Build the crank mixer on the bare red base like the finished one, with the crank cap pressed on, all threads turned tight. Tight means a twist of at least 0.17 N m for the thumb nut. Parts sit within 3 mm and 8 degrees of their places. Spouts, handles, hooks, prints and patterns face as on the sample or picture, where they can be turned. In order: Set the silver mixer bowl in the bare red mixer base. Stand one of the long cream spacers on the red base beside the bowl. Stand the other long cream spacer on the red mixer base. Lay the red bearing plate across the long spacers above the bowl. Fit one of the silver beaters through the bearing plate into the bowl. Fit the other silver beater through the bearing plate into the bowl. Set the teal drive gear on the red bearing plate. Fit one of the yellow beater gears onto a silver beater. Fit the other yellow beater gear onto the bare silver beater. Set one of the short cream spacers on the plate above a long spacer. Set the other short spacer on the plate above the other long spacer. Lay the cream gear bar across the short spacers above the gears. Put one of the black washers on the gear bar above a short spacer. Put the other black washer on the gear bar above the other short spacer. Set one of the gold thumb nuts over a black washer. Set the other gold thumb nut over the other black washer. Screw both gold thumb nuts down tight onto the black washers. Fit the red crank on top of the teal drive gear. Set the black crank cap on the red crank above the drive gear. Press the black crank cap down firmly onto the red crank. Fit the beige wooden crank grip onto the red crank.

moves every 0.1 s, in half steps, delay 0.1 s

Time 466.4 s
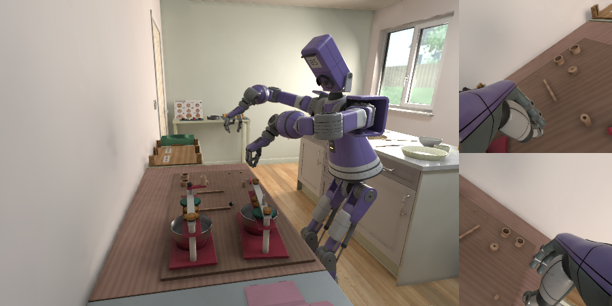C515 R506565605500600500402500481038t515520624i524573625m506573626r490540566e572518673 L529591530499600501597500525000t515458624i524450625m506450625r490459565e589535470

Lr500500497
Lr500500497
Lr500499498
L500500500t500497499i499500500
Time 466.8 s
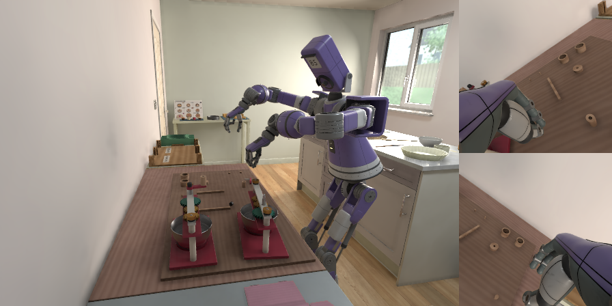C515 R506564605500600500402500481038t515520624i524573625m506573626r490540566e572518673 L529591530499600500597500525000t515459624i524450625m506450625r490459561e589535470

R500500500 Lt500506502i502489503m499506494
Lt499523504i499469504m498512479r500500501
Lt499536502i497460501m498511463r500501503
Lt501538498i491459495m501502462r500501504
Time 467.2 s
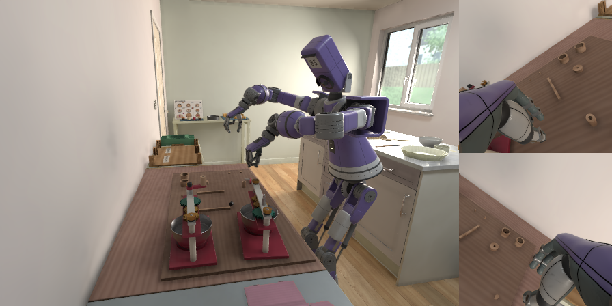C515 R506564605500600500402500481038t515520624i524573625m506573626r490540566e572518673 L529591530500600500597500525015t515473628i524428629m505460609r490459561e589535470

Lt501530496m502496476r500501504
Lt501520496i495487496
Lt500510498m500498497
Lm500498497
